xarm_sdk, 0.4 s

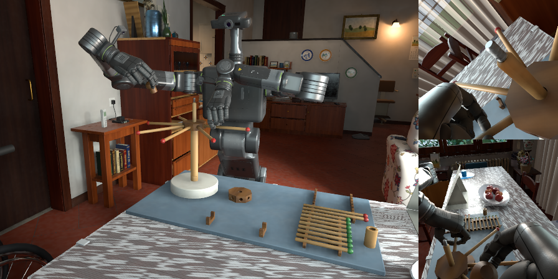R 489 -202 410, -51 40 -76, 53 84 8, 30, tips 15 25 125, 23 69 125, 6 69 125, -10 43 56, -22 42 51. L 435 20 255, 1 9 -100, -100 10 0, 0, tips 17 -36 106, 19 -56 107, 7 -45 63, -10 -43 57, -21 -40 53. Base. Camera 1424 278 476, -93 -27 -24, -28 96 1
right.set_servo_cartesian([489.5, -201.5, 409.5, 173.8, -39.9, 152.0])
right.set_gripper_position(262)
right.move_thumb(15.1, 24.7, 125.0)
right.move_index(23.5, 69.4, 124.7)
right.move_middle(6.1, 69.1, 125.3)
right.move_ring(-9.7, 43.5, 55.5)
right.move_little(-21.9, 41.5, 50.9)
left.set_servo_cartesian([435.3, 19.9, 255.1, -179.9, 4.9, -95.5])
left.set_gripper_position(0)
left.move_thumb(16.9, -36.2, 105.9)
left.move_index(18.7, -55.8, 107.5)
left.move_middle(6.8, -45.0, 62.7)
left.move_ring(-10.2, -42.9, 56.6)
left.move_little(-20.9, -39.5, 52.5)
base.move(0.0, 0.0, 0.0)

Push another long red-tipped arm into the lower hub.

right.set_servo_cartesian([489.6, -201.3, 409.4, 173.8, -39.8, 151.9])
right.set_gripper_position(132)
right.move_thumb(15.5, 36.8, 122.6)
right.move_index(22.5, 64.1, 123.5)
right.move_middle(6.0, 63.3, 123.4)
right.move_ring(-9.8, 42.8, 55.8)
right.move_little(-21.5, 41.5, 50.9)
left.set_servo_cartesian([468.9, 7.6, 254.9, -179.7, 5.0, -119.9])
left.move_thumb(18.1, -40.7, 103.5)
left.move_index(19.6, -49.9, 104.0)
left.move_middle(6.8, -44.3, 63.6)
left.move_ring(-10.6, -42.4, 55.8)
left.move_little(-20.3, -39.5, 52.9)
base.move(0.0, -0.1, 0.0)
